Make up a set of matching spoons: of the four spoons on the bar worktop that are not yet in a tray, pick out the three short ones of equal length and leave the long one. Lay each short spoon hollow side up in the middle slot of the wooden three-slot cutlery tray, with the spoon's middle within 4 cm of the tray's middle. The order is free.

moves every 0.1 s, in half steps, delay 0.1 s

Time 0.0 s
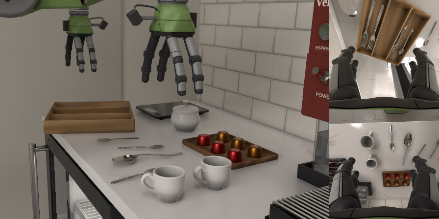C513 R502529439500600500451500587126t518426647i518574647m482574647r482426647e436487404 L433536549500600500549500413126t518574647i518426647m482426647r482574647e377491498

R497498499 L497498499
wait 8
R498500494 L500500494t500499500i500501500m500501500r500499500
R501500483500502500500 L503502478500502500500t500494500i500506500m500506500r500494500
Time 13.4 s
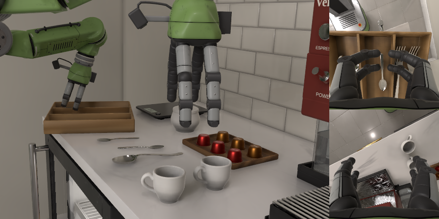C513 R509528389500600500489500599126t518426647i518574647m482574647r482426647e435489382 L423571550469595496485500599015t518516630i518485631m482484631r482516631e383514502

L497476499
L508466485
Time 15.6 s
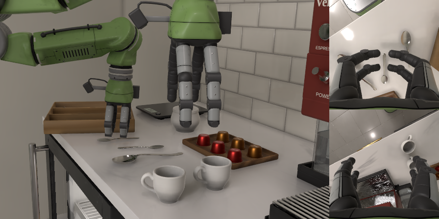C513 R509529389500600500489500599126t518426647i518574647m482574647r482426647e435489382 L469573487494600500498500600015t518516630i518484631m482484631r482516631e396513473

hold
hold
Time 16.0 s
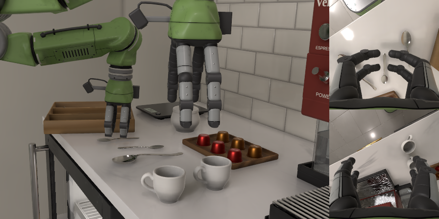C513 R509529388500600500489500599126t518426647i518574647m482574647r482426647e435489382 L469573487494600500498500600015t518516630i518484631m482484631r482516631e396513473

L496498501
hold
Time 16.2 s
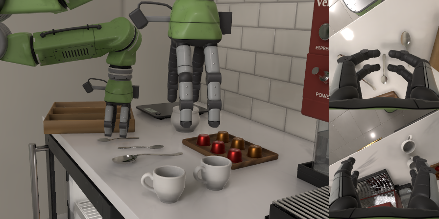C513 R509529388500600500489500599126t518426647i518574647m482574647r482426647e435489382 L469573487494600500498500600015t518516630i518484631m482484631r482516631e396513473

hold
L496516501
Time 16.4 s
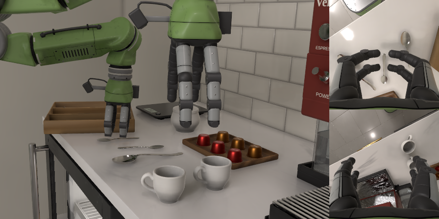C513 R509529388500600500489500599126t518426647i518574647m482574647r482426647e435489382 L469573487494600500498500600015t518516630i518484631m482484631r482516631e396513473

L495532504
L495540504499498498500
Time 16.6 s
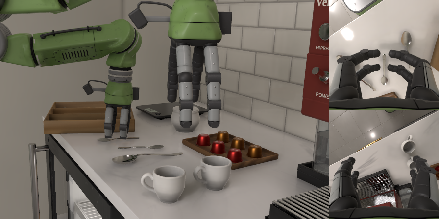C513 R509529388500600500489500599126t518426647i518574647m482574647r482426647e435489382 L469576487494600500498500600015t518516630i518484631m482484631r482516631e396514473

L497534503
L496526501
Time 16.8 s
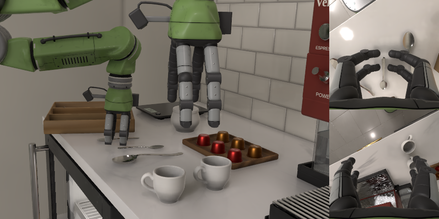C513 R509529388500600500489500599126t518426647i518574647m482574647r482426647e435489382 L469580487495600499497500600015t518516630i518484631m482484631r482516631e396515474

L496514501
Le507478502
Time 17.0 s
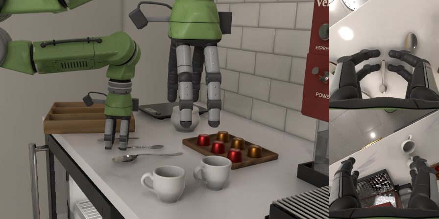C513 R509529388500600500489500599126t518426647i518574647m482574647r482426647e435489382 L469582488495600500497500600015t518516630i518484631m482484631r482516631e396517474

L496502499
Le507480502
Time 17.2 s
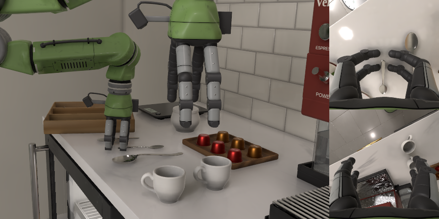C513 R509529388500600500489500599126t518426647i518574647m482574647r482426647e435489382 L469582487495600500497500600015t518516630i518484631m482485630r482516630e395516474

Le506484500
hold
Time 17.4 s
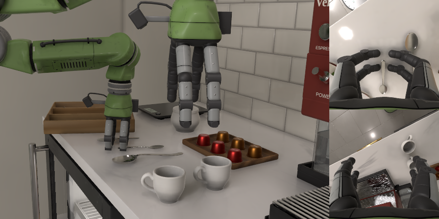C513 R509529388500600500489500599126t518426647i518574647m482574647r482426647e435489382 L469582487495600500497500600015t518516630i518484631m482485630r482516630e395516474

hold
Lt500497500i500503500m500502501r500498501
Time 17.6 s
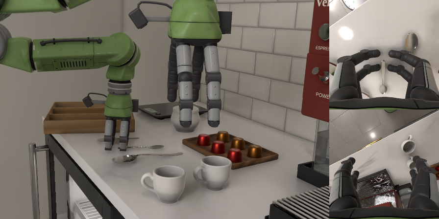C513 R509529388500600500489500599126t518426647i518574647m482574647r482426647e435489382 L469582487495600500497500600015t518516630i518484631m482485630r482516630e396514474

Lt500495500i500505500m500504500r500496500
Lt500495500i500505500m500505500r500495500
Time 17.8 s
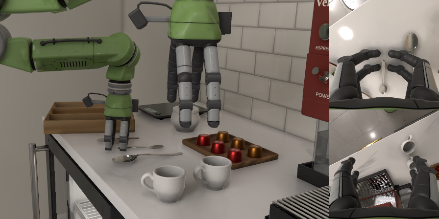C513 R509529388500600500489500599126t518426647i518574647m482574647r482426647e435489382 L469582487495600500497500600013t518514630i518486631m482485630r482515630e396514474

Lt500496500i500505500m500505500r500495500
Lt500497500i500505500m500504501r500496501
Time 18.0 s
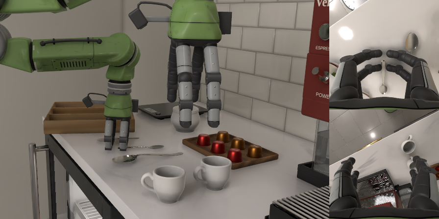C513 R509529388500600500489500599126t518426647i518574647m482574647r482426647e435489382 L469582487495600500497500600006t518511630i518489631m482489630r482512630e395514474

Lt500497500i500505500m500504501r500496501
Lt500496500i500505500m500499500r500501500
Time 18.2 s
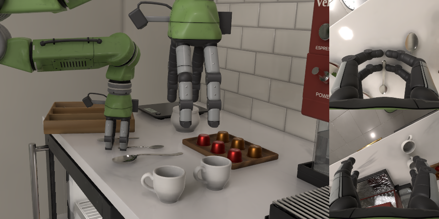C513 R509529388500600500489500599126t518426647i518574647m482574647r482426647e435489382 L469582487495600500497500600001t518509631i518492631m482490631r482510631e395514474

Lt500496500r500501500
L496502501t500501500i500501499m500502499r500498499
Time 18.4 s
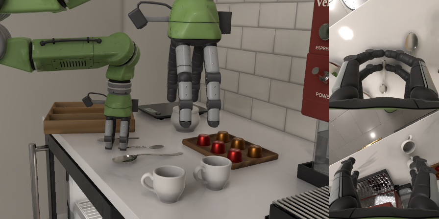C513 R509529388500600500489500599126t518426647i518574647m482574647r482426647e435489382 L469582487495600500497500600000t518507631i518494631m482490631r482510631e395514474

L496492501t500500498i500503497m500504499r500496499
L496480501r500496499
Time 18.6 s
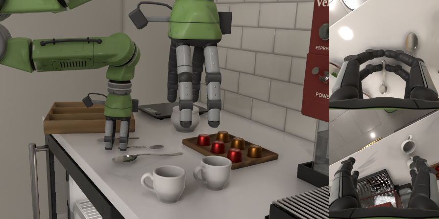C513 R509529388500600500489500599126t518426647i518574647m482574647r482426647e435489382 L469582487495600500497500600000t518508631i518494631m482490630r482510630e395514474

L498456501501500502500t500498498i500504497m500506497r500495497
L497434503499498504500t500499500i500503499m500504498r500496498
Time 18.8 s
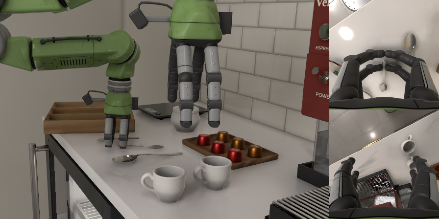C513 R509529388500600500489500599126t518426647i518574647m482574647r482426647e435489382 L469580487495600500497500600000t518508630i518495630m482490631r482510631e395514474

L484416516500496506500t500499500
L467412536499496511500i500502499
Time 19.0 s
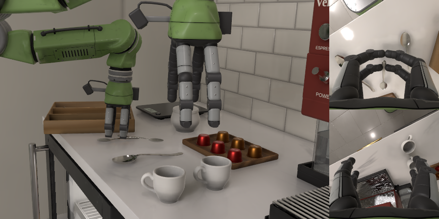C513 R509529388500600500489500599126t518426647i518574647m482574647r482426647e435489382 L468572488493600500496500600000t518508630i518495630m482490631r482510631e396511474

L447436563500494513500
L430466585499494515500
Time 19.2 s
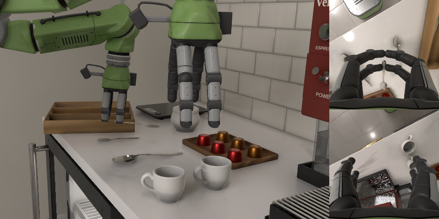C513 R509529388500600500489500599126t518426647i518574647m482574647r482426647e435489382 L465563492490599499495500600000t518508630i518495630m482490631r482510631e395506475

L419490595499494515500
L418498597499494515500
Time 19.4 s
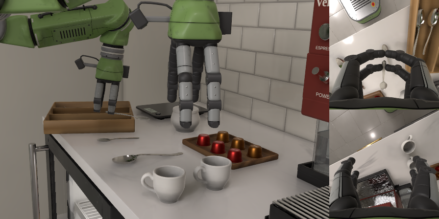C513 R509529388500600500489500599126t518426647i518574647m482574647r482426647e435489382 L457561501485599499492500600000t518508630i518495630m482490631r482510631e393504479

L418502597499494515500
L419500597500494513500
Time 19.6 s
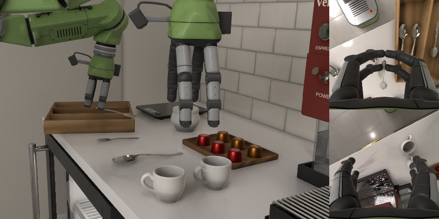C513 R509529389500600500489500599126t518426647i518574647m482574647r482426647e435489382 L448561512480598498490500599000t518508630i518495630m482490631r482510631e390504483

L419502595500494513500
L420502592498494513500
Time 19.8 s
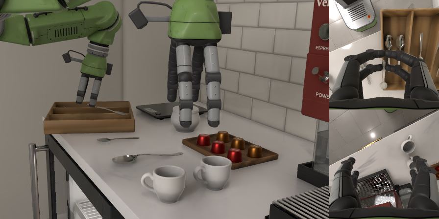C513 R509529388500600500489500599126t518426647i518574647m482574647r482426647e435489382 L440561522476597497488500599000t518508630i518495630m482490631r482510631e387503487

L429502581500494513500
L440500569501496510500
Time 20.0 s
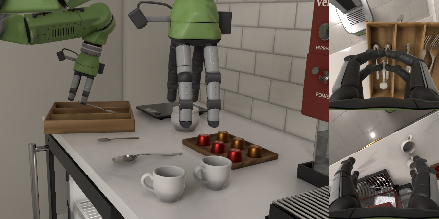C513 R509528388500600500489500599126t518426647i518574647m482574647r482426647e435489382 L432562531472596495485501599000t518508630i518495630m482490631r482510631e385503491

L455500550500498506500
L470498532
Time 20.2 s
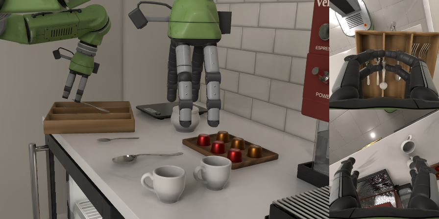C513 R509528389500600500489500599126t518426647i518574647m482574647r482426647e435489382 L426562538469595494484501599000t518508630i518495630m482490631r482510631e383503495

L484498516
hold
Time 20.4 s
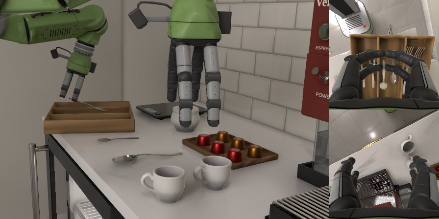C513 R509528389500600500489500599126t518426647i518574647m482574647r482426647e435489382 L424562541468595494484501599000t518508630i518495630m482490631r482510631e382502497

hold
hold
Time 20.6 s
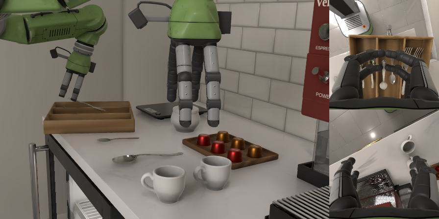C513 R509528389500600500489500599126t518426647i518574647m482574647r482426647e435489382 L424562541468595494484501599000t518508630i518495630m482490631r482510631e382503497

hold
hold
hold
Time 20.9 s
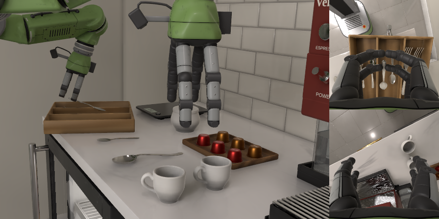C513 R509529389500600500489500599126t518426647i518574647m482574647r482426647e435489382 L424562541468595494484500599000t518508630i518495630m482490631r482510631e382503497

hold
L497514497501500497500
L495530497e497532497
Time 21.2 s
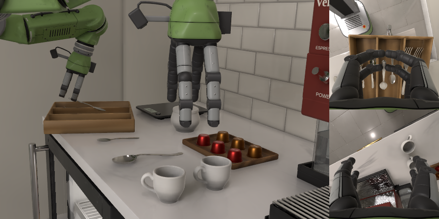C513 R509528389500600500489500599126t518426647i518574647m482574647r482426647e435489382 L424562541468595495484500599000t518508630i518495630m482490631r482510631e382503497

L495538497501500497500
L496534501501500496500
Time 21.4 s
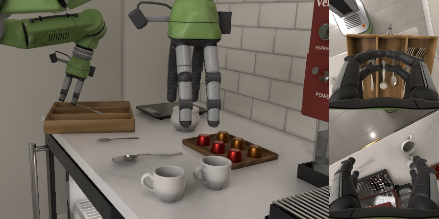C513 R509529388500600500489500599126t518426647i518574647m482574647r482426647e435489382 L423566540469595495484500599000t518508630i518495630m482490631r482510631e382506496

L498524501
L497518499
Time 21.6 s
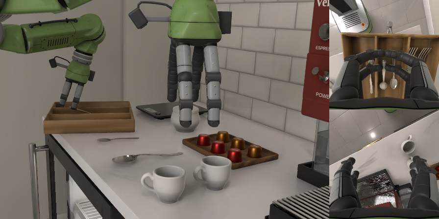C513 R509528389500600500489500599126t518426647i518574647m482574647r482426647e435489382 L424570541471595495484500599000t518508630i518495630m482490631r482510631e381509496

hold
hold
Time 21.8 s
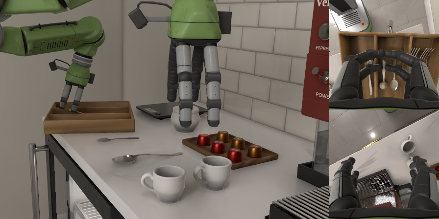C513 R509528389500600500489500599126t518426647i518574647m482574647r482426647e435489382 L424571541471595495484500599000t518508630i518495630m482490631r482510631e381510496

hold
Lt500500499i500501499m500503498r500497498
Lt500503500i500496500m500499499r500501499
Lt500506501i500491501m500495500r500505500
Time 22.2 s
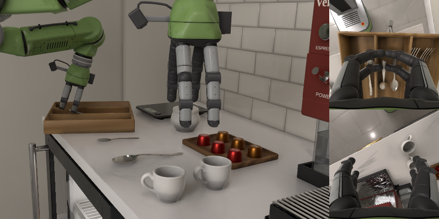C513 R509529388500600500489500599126t518426647i518574647m482574647r482426647e435489382 L424571541471596495484500599000t518508630i518495630m482490631r482510631e381511496

Lt500507501i500490501m500494500r500506500
hold
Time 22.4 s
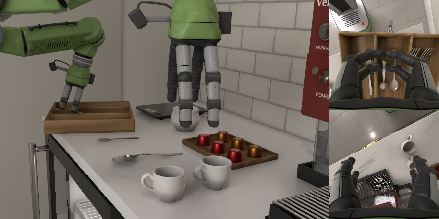C513 R509529389500600500489500599126t518426647i518574647m482574647r482426647e435489382 L424571541471595495484500599003t518511630i518492630m482489630r482511630e381511496

Li500496500
hold
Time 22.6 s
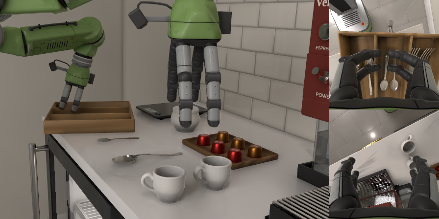C513 R509528389500600500489500599126t518426647i518574647m482574647r482426647e435489382 L424571541471596495484500599014t518515631i518486631m482485630r482515630e381511496

hold
L497490499
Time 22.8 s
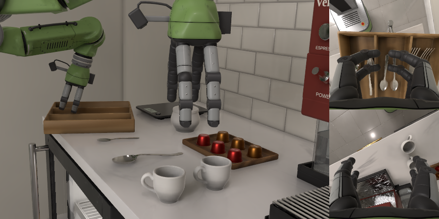C513 R509528389500600500489500599126t518426647i518574647m482574647r482426647e435489382 L424571541471596495484500599016t518516631i518484631m482485630r482516630e381511496

L499476498
L506466494501490497500
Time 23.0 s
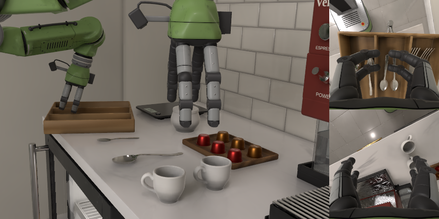C513 R509529389500600500489500599126t518426647i518574647m482574647r482426647e435489382 L423571541471595495484500599016t518516631i518484631m482484630r482516630e381510496

L520466483501474496500
L533474473500460494500
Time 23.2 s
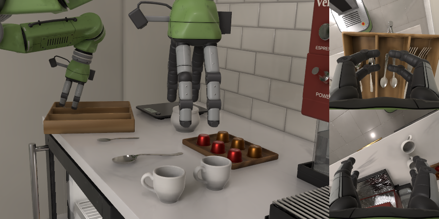C513 R509528389500600500489500599126t518426647i518574647m482574647r482426647e435489382 L424567540471596495482500598016t518516631i518484631m482484630r482516630e381508496

L540484468502450493500
L544490467504444492500
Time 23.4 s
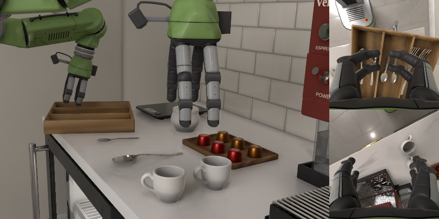C513 R509528388500600500489500599126t518426647i518574647m482574647r482426647e435489382 L428565537474596491468500595016t518516631i518484631m482484630r482516630e382504496

Re503498501 L544494467506442492500e508492493
L544496465505440490500
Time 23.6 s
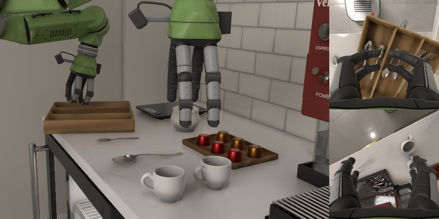C513 R509529389500600500489500599126t518426647i518574647m482574647r482426647e435489382 L433564534479597488450499587016t518516631i518484631m482484630r482516630e383502496

L541498464506442492500
L542498466508442493500
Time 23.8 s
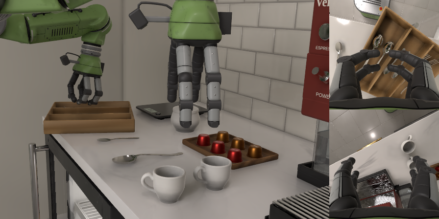C513 R509529389500600500489500599126t518426647i518574647m482574647r482426647e435489382 L438564530485598487432499574016t518516631i518484631m482484630r482516630e384502495

L544498465508442493500
L543498463508442493500
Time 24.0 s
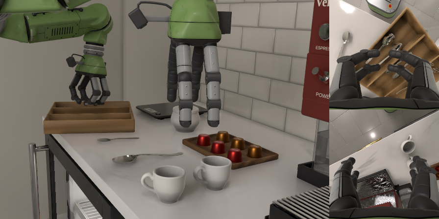C513 R509528388500600500489500599126t518426647i518574647m482574647r482426647e435489382 L443564527490599487418499558016t518516631i518484631m482484630r482516630e384501493

L543500463509442495500
L544498465510442497500
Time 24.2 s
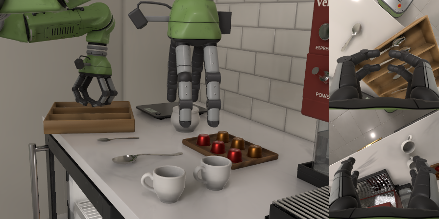C513 R509529388500600500489500599126t518426647i518574647m482574647r482426647e435489382 L448563523494599488408499539016t518516631i518484631m482484630r482516630e385501491

L545498465510442497500
L545498465510442497500
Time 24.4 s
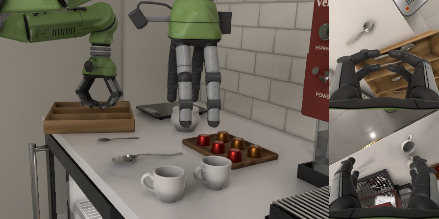C513 R509529388500600500489500599126t518426647i518574647m482574647r482426647e435489382 L453564520497600491402499519016t518516631i518484631m482484630r482516630e386500489

L544500465508442499500
L542498466508446499500
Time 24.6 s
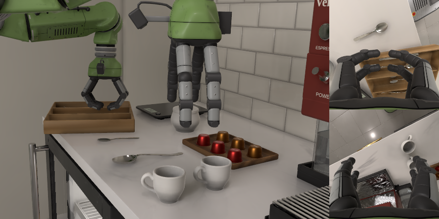C513 R509529388500600500489500599126t518426647i518574647m482574647r482426647e435489382 L458564516500600494400499498016t518516631i518484631m482484630r482516630e388499486

L540500466509452501500
L535502470506466500500
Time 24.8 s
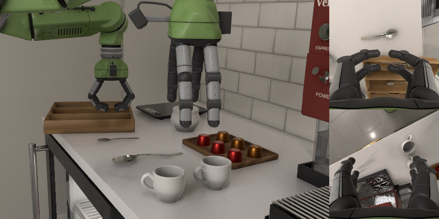C513 R509529388500600500489500599126t518426647i518574647m482574647r482426647e435489382 L463564512500600497402499478016t518516631i518484631m482484630r482516630e391498485

L528506476502482499500
L519508486
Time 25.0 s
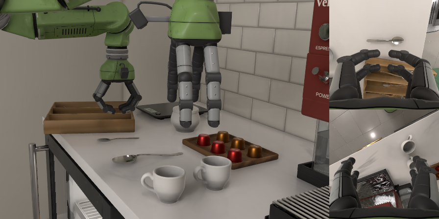C513 R509529388500600500489500599126t518426647i518574647m482574647r482426647e435489382 L467564509500600500406500465016t518516631i518484631m482484630r482516630e394496483

hold
hold
